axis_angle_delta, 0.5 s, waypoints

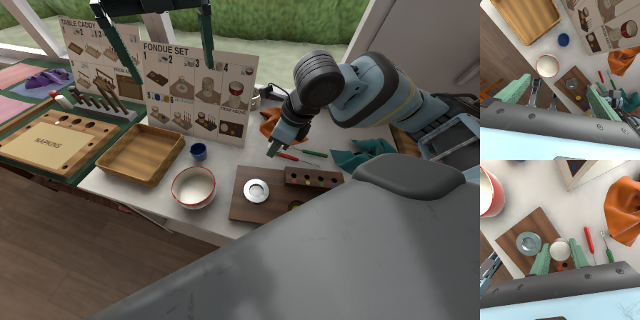R 415 -246 124, 16 11 -98, 58 -81 1, 37. L 496 -56 345, 0 0 -100, 0 -100 0, 110. Base. Head -26 54. Camera 192 -32 472, 52 -25 -81, -43 -90 0

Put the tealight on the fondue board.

right position: -4.8 6.5 -3.6; rotation: 0.01 0.02 1.00 7.3; gripper: 3.3
left position: -0.1 0.0 0.1; rotation: 0.46 0.83 0.32 0.2
base: 0.0 0.0 0.0
head: 0.1 0.0
